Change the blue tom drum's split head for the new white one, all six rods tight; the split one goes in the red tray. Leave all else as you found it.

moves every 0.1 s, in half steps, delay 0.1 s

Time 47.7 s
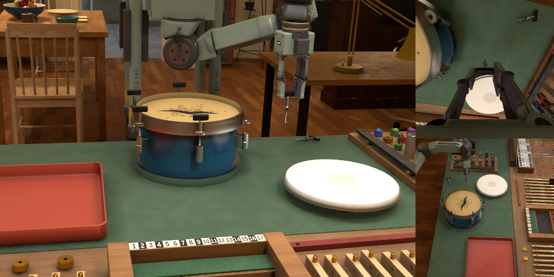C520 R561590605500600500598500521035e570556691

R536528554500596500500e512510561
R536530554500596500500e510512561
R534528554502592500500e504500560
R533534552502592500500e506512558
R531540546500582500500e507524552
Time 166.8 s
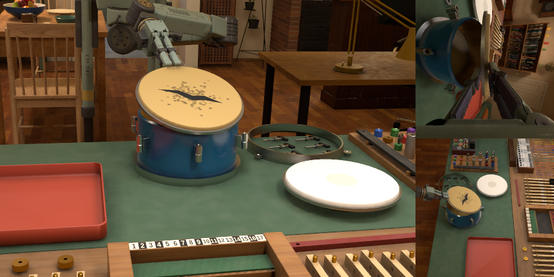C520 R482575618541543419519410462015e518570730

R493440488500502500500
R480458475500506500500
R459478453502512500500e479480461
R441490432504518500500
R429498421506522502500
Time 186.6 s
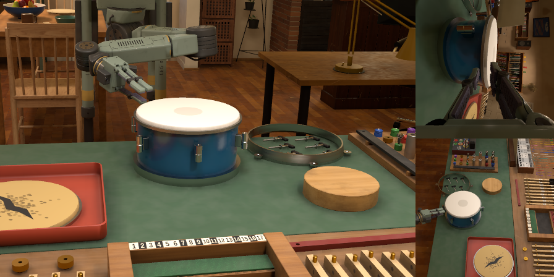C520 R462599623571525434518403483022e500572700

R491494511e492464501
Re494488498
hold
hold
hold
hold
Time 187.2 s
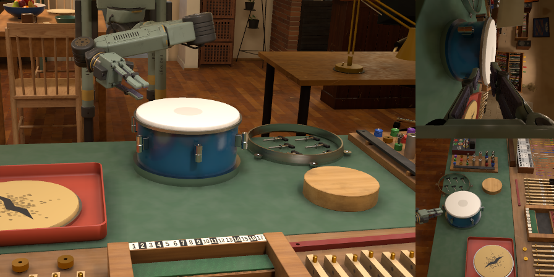C520 R460598624571526434519403482022e499567700

hold
R494494504507504508500e503480510
R489488511515506515500e507460522
R485480519521510521500e508444534
R485482523526512524521e517456541
R496484526526512524500e527482544
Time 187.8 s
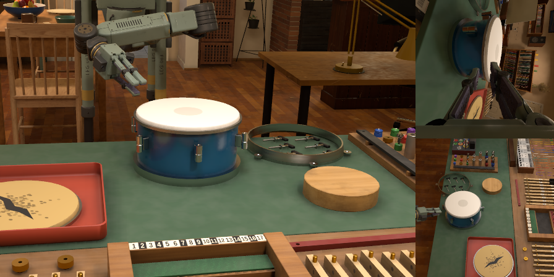C520 R458595628562543435529410468022e501558706

R510492527521510521500
R540502533515508515500
R567512540511506509500
R587516546508504505500e559526602
R597520550506502504500e556526617
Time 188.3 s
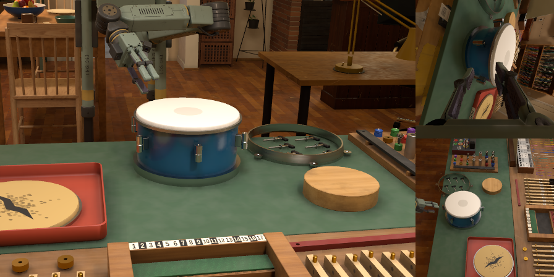C520 R470596637551559438537420454043e514562724

R604522551506502504500e550532627
R599522550506504506500e539536628
R599522550506504506500e529540628
R602520551506504504500e516540625
R602520551506502504500e508542620
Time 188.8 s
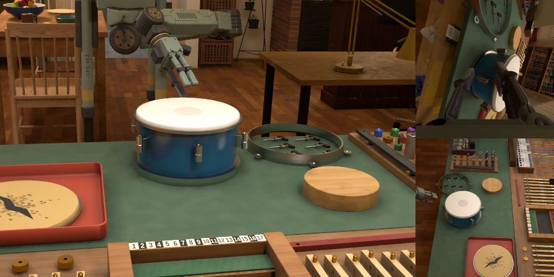C520 R496601651546565440539424448043e524572758

R602522551506502504500e498536614
R600522552506504506500
R600522552506504506500
R600520552506504504500
R599524550506504504500e479526574
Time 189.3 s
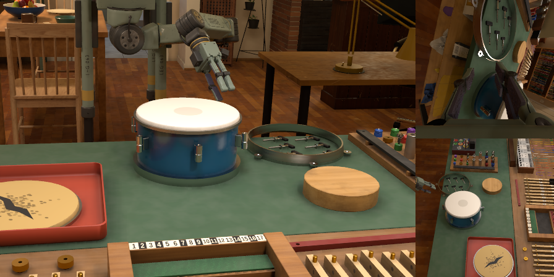C520 R523607664541570442540429442043e521582785

R595528544504502504500e480522559
R588536532504502504500e487522539
R571554509
R551562489502502502500
R531556482
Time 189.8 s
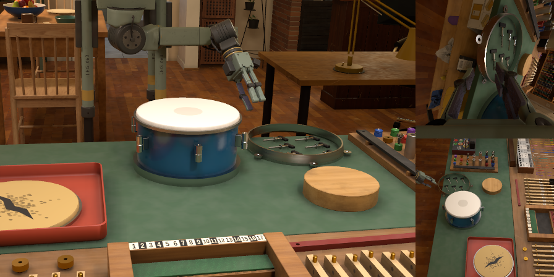C520 R544619670538573443541432439043e518590793

R517542483
R505522490
hold
hold
hold
hold
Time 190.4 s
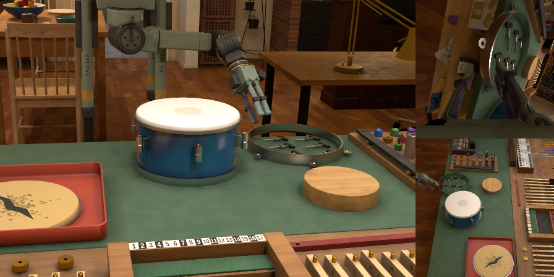C520 R546624667538573443541432439043e519593791

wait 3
R507512489
R513526479
R514532475500498500500
R515528479
R513522483
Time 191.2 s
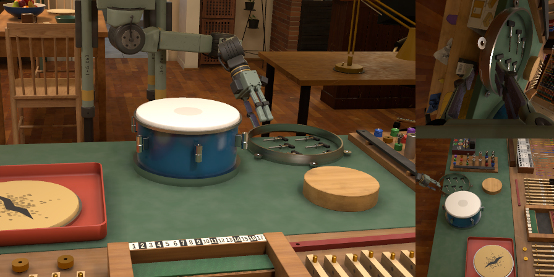C520 R549629663538574444541432439043e520596787

R509520485
R505512492
R502504498
hold
R500500500500500500460
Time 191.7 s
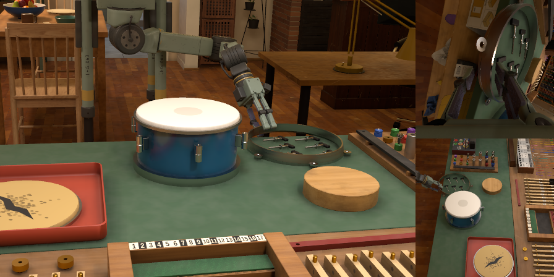C520 R550633661538573444541432439043e520598785

R500500500500500500460
R500500500500500500460
R500500500500500500462
R500500500
hold
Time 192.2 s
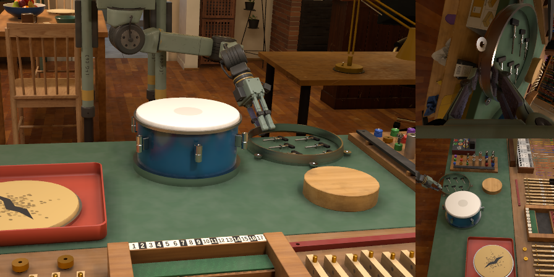C520 R550633661538573444541432439026e520598785

hold
hold
hold
hold
R500484500e500488504
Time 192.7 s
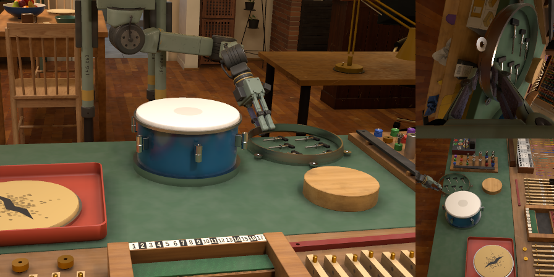C520 R550633661538574444542433439025e521597785

R500464500e502474504
R500434500
R500412500496500494500
R500392500
R500386500e500444498
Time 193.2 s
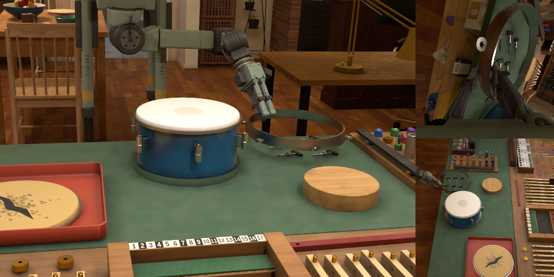C520 R550615661538574445542433438025e522587783

R498390498e500442494
R492396495e499448488
R475416486e499456486
R456438475494500496500e501466478
R431466462e502472470
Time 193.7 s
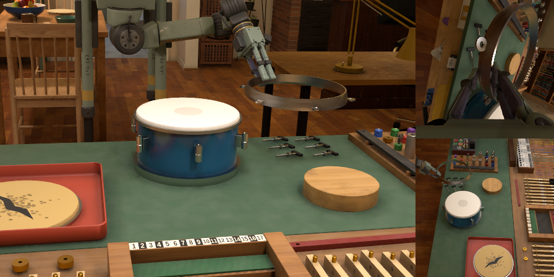C520 R545592658538574445542433439025e522573779

R411484452e505480458
R402496448496502496500e505482450
R402498446494504496500e502480446
R400498444e500478438
R400498446494504498500e497480430
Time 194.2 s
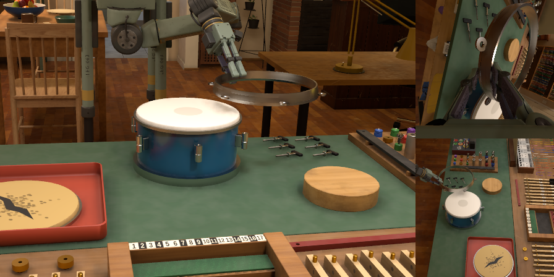C520 R520590645539572443541431440025e522566764

R400498446494502496500e493478422
R398496445494504496500e489476419
R400496446494504496500e482476415
R404498448e478478415
R402498448494502498500e472480410
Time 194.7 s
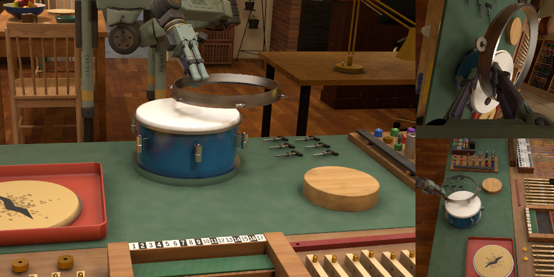C520 R494590631540571442539429441025e519559741

R408498450e468482414
R425504461494502496500
R444512472
R471524486
R487528493
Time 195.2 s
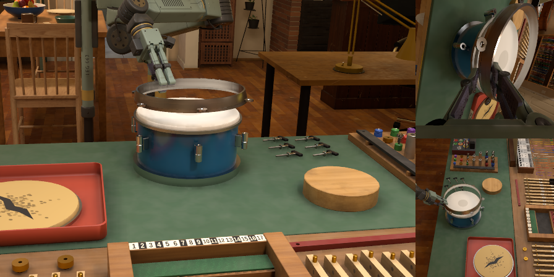C520 R477593621540569440538428442025e513557725

R496522498
hold
hold
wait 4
R500494500
hold
